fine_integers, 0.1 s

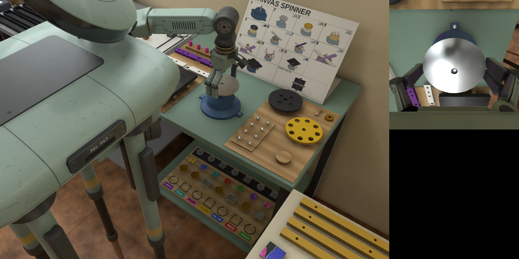R 596 -38 90, 0 0 -100, -100 1 0, 119. Base. Camera -212 -548 836, 55 44 -71, 61 -79 -1
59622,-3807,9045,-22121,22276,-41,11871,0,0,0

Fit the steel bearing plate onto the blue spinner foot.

59592,-3772,8498,-22109,22254,1,9994,-4,7,2
